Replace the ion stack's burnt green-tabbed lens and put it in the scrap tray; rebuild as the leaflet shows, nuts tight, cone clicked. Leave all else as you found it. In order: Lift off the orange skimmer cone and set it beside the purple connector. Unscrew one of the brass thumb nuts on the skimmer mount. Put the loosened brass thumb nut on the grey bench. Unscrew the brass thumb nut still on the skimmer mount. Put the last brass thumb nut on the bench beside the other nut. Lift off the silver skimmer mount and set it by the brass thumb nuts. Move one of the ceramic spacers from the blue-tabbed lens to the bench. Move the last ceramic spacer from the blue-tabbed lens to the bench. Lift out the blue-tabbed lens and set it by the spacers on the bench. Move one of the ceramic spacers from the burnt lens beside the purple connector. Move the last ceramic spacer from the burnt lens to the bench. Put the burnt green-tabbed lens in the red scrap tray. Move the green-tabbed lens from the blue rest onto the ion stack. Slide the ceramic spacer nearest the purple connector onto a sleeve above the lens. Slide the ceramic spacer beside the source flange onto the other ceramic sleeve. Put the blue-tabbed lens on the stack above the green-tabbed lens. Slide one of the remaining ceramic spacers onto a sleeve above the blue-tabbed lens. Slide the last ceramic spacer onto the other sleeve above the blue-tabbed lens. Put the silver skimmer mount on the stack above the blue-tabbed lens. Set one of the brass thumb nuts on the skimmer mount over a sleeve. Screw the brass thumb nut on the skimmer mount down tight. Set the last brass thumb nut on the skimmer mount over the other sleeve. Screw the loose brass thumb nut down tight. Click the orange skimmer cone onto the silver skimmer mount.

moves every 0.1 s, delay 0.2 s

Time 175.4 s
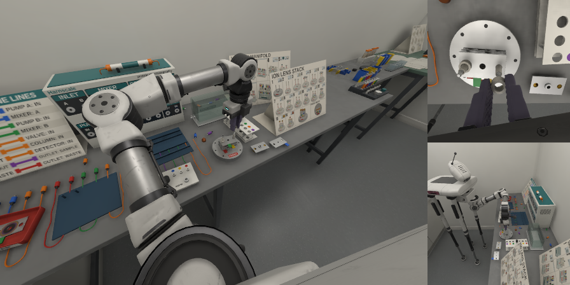C545 R524594365500600500576500565017e447545316

R500512499501501500500
R500507500501508500500
R500505501500515500500
R500504500500519500500
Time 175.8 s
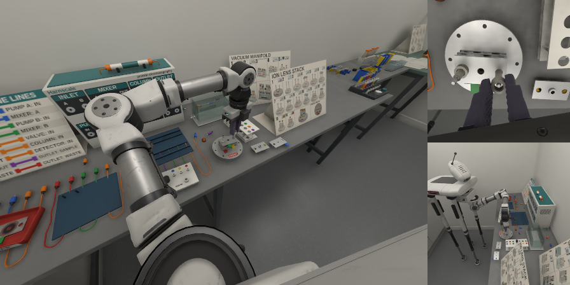C545 R524600364500600501577500564017e446547317

R500502500500520500500
R500501500500520500500
R500502500500518500500
R500502500500512500500
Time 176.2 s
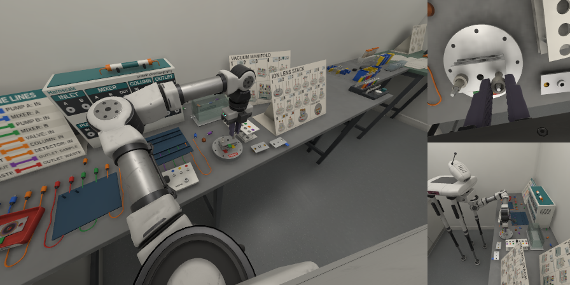C545 R524601365500600501591500542017e446550317

hold
hold
hold
R500505500500494500500
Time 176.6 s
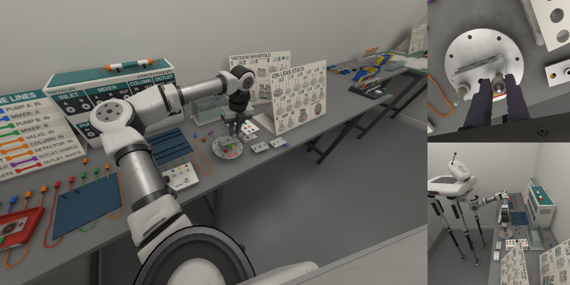C545 R524602365500600501596500529017e446551318

R500510500500488500500
R500512500500485500500
R500511500500485500500
R500508500500485500500
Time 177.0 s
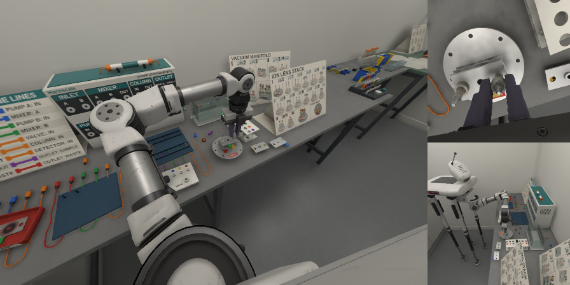C545 R524605365500600501591500541017e446551318

R500506500500485500500
R500503500500485500500
R500501500500486500511
R500500500500491500500
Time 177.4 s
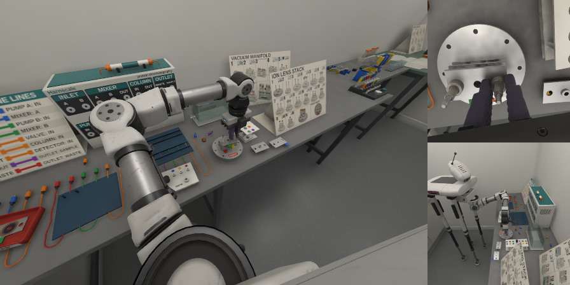C545 R524607365500600501582500557017e446551317

hold
hold
hold
hold
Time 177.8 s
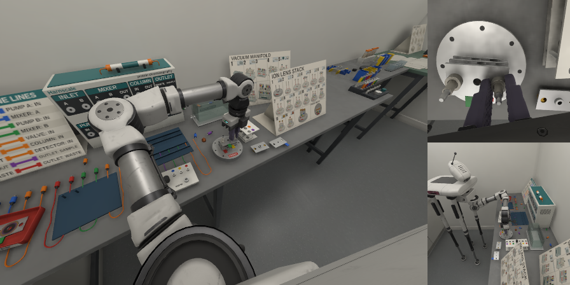C545 R524607365499600501575500566028e446550317

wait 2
R500497500
R500492500
R500486500e501496499
R500481500e501496499
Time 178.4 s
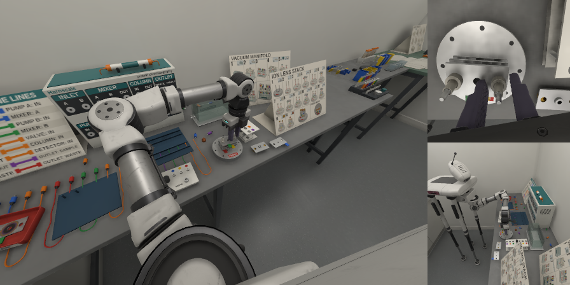C545 R524605365500600501576500565028e446549317

R500476500
R502473501500500500540
R514474502500501500540
R528479504500503500540
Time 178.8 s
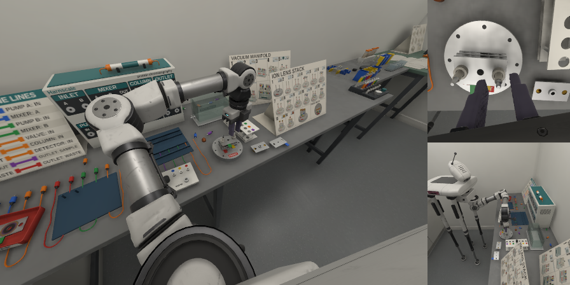C545 R524597365500600501576500565028e447546316

R543488505500505500540
R551496507500505500539
R556500507500505500500
R557501508500505500500
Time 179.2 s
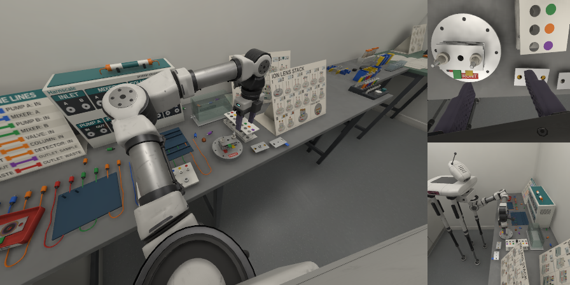C545 R539591367500600501579500561078e460543323

R556502507500505500500
R555503507500505500500
R553511507500505500500
R550520507500505500500
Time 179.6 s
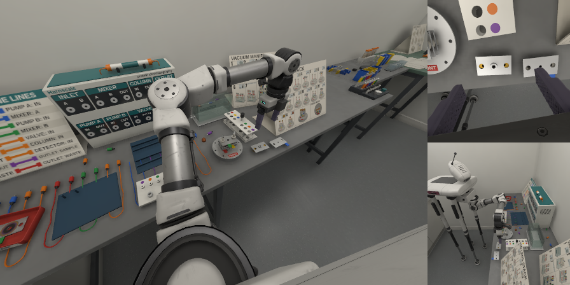C545 R565592370499600500584500555089e481544330

R539533505501505500500
R527543503501504499500
R514544502500503499500
R507538501500502499500
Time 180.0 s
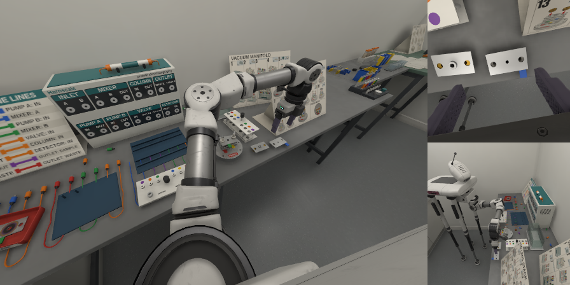C545 R579606371500600500587500550089e496551334

R502526501
R500516500
R499508500
hold
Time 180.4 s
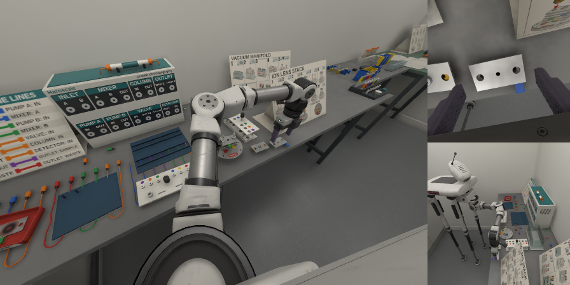C545 R580615372500600500588500548089e496556335

hold
hold
R500506500
R500513500
R500516500
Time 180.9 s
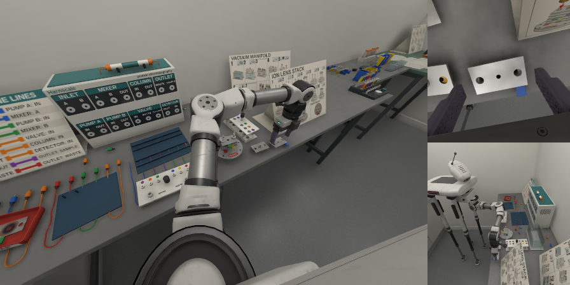C545 R580616372500600501588500548089e496557336

R500514500
R500511500e500509502
R500508500
R500505500
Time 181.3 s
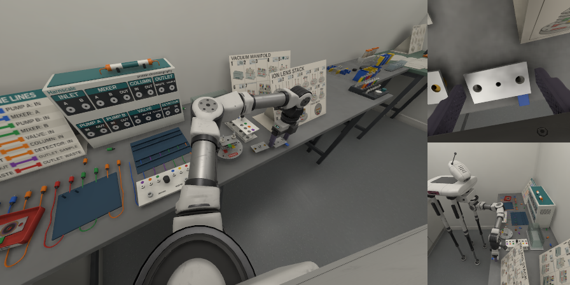C545 R580622372500600501588500548089e496560336

hold
hold
R500499500500500500460
R500499500500500500460
R500500500500500500460
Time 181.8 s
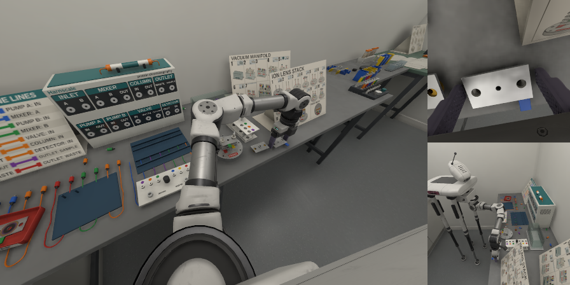C545 R580623372500600501588500548089e496561336

hold
R500500500500500500460
R500500500500500500490
R500500500500500500490
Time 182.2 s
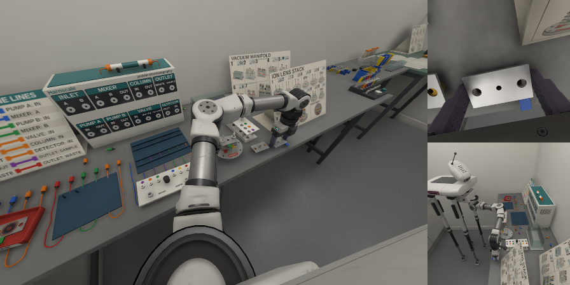C545 R580623372500600501588500548075e496561336

R500500500500500500490
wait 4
R500494500
R500485500
R500469500500501500500
R500457500
R495449499500501500500
R488448498500501500500
